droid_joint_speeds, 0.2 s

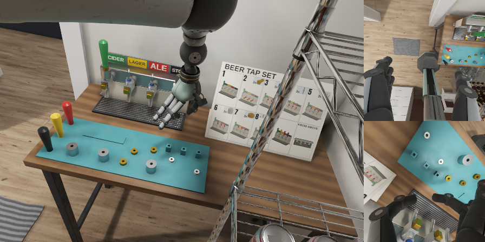R joints 86 61 -113 74 -63 5 -30, 519 -511 143, -1 -1 -100, -70 71 0, 28, tips 0 -23 129, 23 103 129, 0 22 130, -23 98 133. L joints 143 19 -129 93 -71 48 -115, 538 144 543, 0 0 -100, 0 -100 0, 126, tips 0 76 145, 23 -74 147, 0 -74 147, -23 -74 147. Torso joints 898. Base. Camera -111 -552 671, 75 5 -66, 17 -98 12

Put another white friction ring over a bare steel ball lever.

[-0.32, 0.31, -0.06, 0.08, 0.39, -0.07, -0.20, 0.78, 0.000, 0.000, 0.000, 0.000, 0.000, 0.000, 0.000, 0.000, 0.000, 0.000, 0.000, 0.000, 0.00, 0.00, 0.00, 0.00, 0.00, 0.00, 0.00, 0.00, 0.000, 0.000, 0.000, 0.000, 0.000, 0.000, 0.000, 0.000, 0.000, 0.000, 0.000, 0.000, 0.000, 0.000, 0.000, 0.00]
